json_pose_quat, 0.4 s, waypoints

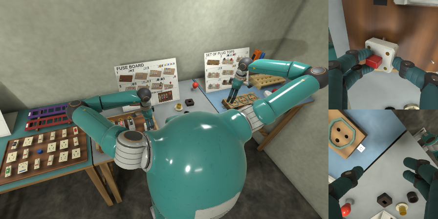R 301 -443 170, 1 -1 -100, -74 67 -1, 63, tips 0 -40 145, 12 39 147, -12 40 147. L 325 89 70, -1 -9 -100, 100 1 -1, 27, tips 0 21 143, 12 -26 146, -12 -20 144. Base. Camera -278 267 856, 63 -28 -72, -35 -93 6
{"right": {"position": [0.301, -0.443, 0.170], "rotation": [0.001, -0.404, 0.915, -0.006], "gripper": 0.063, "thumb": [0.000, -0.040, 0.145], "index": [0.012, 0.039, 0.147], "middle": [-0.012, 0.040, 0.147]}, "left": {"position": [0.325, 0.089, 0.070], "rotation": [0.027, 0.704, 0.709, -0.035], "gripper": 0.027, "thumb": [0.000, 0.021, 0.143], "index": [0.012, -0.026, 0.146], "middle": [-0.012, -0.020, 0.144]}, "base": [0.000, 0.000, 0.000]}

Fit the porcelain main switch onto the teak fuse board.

{"right": {"thumb": [0.000, -0.041, 0.145]}, "left": {"position": [0.325, 0.087, 0.057], "rotation": [0.009, 0.703, 0.709, -0.041], "gripper": 0.012, "thumb": [0.000, -0.007, 0.129], "index": [0.012, 0.001, 0.136], "middle": [-0.012, -0.001, 0.137]}}
